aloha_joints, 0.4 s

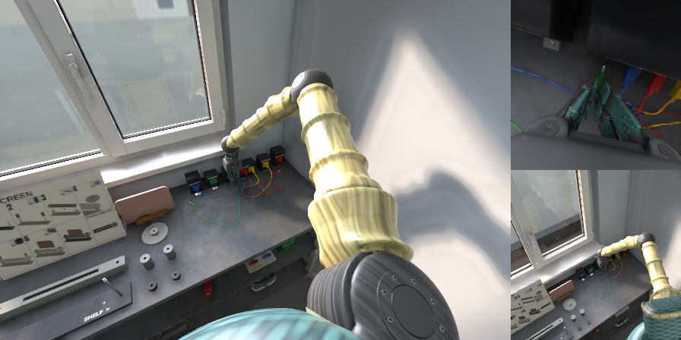R joints 108 47 25 79 -60 -44 29, 778 -553 54, 0 0 -100, -29 -96 0, 9. Torso joints 748. Camera 110 -60 845, 54 -53 -66, -70 -72 0
[1.880, 0.819, 0.436, 1.373, -1.043, -0.776, 0.501, 0.08, 0.748]

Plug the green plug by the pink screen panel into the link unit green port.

[1.868, 0.812, 0.446, 1.350, -1.030, -0.784, 0.487, 0.00, 0.748]
